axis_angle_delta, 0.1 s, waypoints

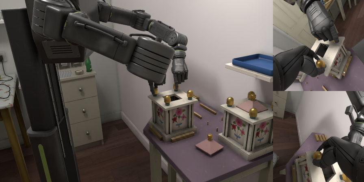R 346 53 176, -1 -2 -100, 35 94 -2, 12, tips 11 23 104, 14 59 105, 5 36 58, -8 34 52, -18 33 47. L 442 103 177, 0 2 -100, 0 100 2, 11, tips 13 -24 104, 13 -59 105, 6 -36 59, -8 -33 53, -18 -33 48. Base. Camera 352 -877 555, -8 92 -37, 100 6 -6

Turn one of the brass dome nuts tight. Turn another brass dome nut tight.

right position: 0.2 0.1 0.2; rotation: 0.03 0.01 1.00 21.7; gripper: 1.2; thumb: 0.0 0.0 0.0; index: 0.0 0.0 0.0; middle: 0.0 0.0 -0.1; little: 0.0 0.0 0.0
left position: -0.1 -0.2 0.2; rotation: -0.03 -0.02 1.00 21.3; gripper: 1.0; thumb: 0.0 -0.2 0.0; index: 0.0 0.2 0.0; middle: 0.0 0.0 0.0; ring: 0.0 0.0 0.0; little: 0.1 0.0 -0.1
base: 0.0 0.1 0.0
